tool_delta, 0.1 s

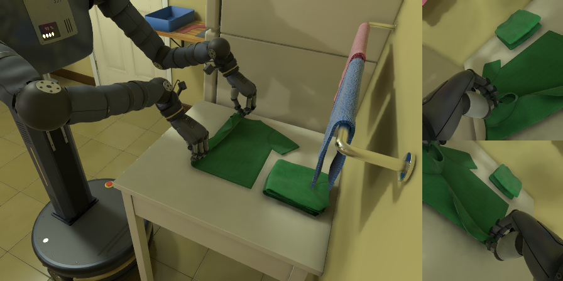R -27 584 691, -1 100 0, 92 1 -38, 1, tips 16 42 122, 21 58 125, 4 58 124, -12 55 122, -27 57 109. L 122 536 856, -1 100 0, -88 -1 48, 0, tips 16 -46 121, 23 -58 125, 5 -56 124, -12 -53 122, -27 -55 109. Base. Camera 1422, 2 61 79, 100 -4 0

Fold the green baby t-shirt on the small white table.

R500508500500500502499t501510496i500493498m500497499r500500500l500500500 L499488514500500500500t503476486i497518492m500506497r500500500l500499500
